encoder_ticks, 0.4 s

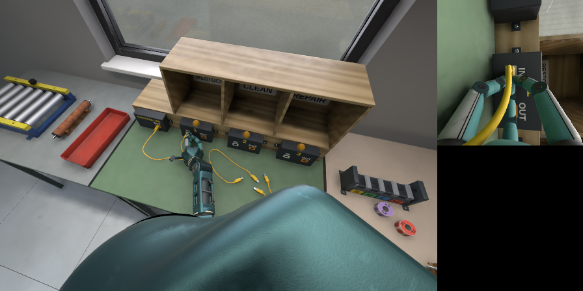R joints 38 7 79 36 -42 -2, 544 -304 47, 81 -58 -10, -26 -51 82, 0, tips 0 -11 155, 10 6 155, 1 -1 150. Torso joints 706. Base. Head -43 57. Camera 79 -47 768, 39 -37 -84, -69 -73 0
2485,2123,2942,2453,1565,2022,0,0,-11,155,10,6,155,1,-1,150,706,0,0,2048,1554,2699

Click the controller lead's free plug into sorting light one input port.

2485,2123,2941,2454,1567,2021,26,0,14,139,-16,-9,133,19,-11,133,706,0,0,2048,1554,2699
